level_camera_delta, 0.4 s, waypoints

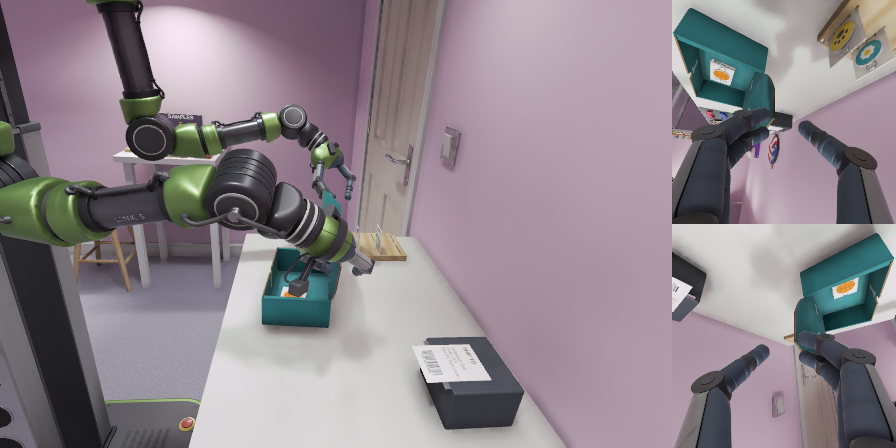R 32 295 524, 31 70 64, -90 0 43, 32, tips 0 -25 146, 12 24 147, -12 24 147. L 29 296 888, 32 71 -63, 89 0 45, 31, tips 0 25 145, 12 -23 146, -12 -23 146. Base. Camera 1304, 3 39 92, 100 -7 0

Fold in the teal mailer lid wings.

R494533543500502501490t500507498i500494499m500494499 L498525465500500500493t500494499i500504499m500504499 B500500500
